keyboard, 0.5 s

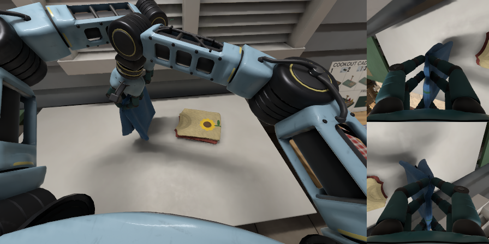R -193 286 306, -43 90 12, -89 -44 10, 1, tips 18 -4 130, 19 14 131, -19 12 131, -19 -6 131. L -179 286 436, -43 90 9, 89 44 -10, 1, tips 19 5 130, 19 -12 132, -19 -11 131, -19 8 130. Base. Head 8 52. Camera 578, 0 79 61, 100 0 0

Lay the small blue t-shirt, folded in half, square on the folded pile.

R> d1 r1 x1 L> d1 x1 B 53 -69 -3.1
